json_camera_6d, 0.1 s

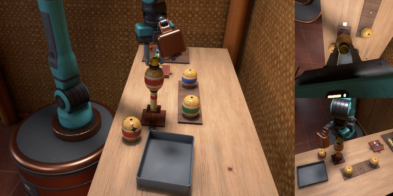R 23 -121 839, 0 83 56, 97 -14 20, 36. Camera 616, 0 -83 -56
{"arm": {"position": [0.023, -0.121, 0.839], "rotation": [-0.249, -0.541, 0.804, 0.969, -0.143, 0.204], "gripper": 0.036}}

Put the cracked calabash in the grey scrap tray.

{"arm": {"position": [0.012, -0.139, 0.821], "rotation": [-0.363, -0.439, 0.822, 0.928, -0.254, 0.274], "gripper": 0.035}}
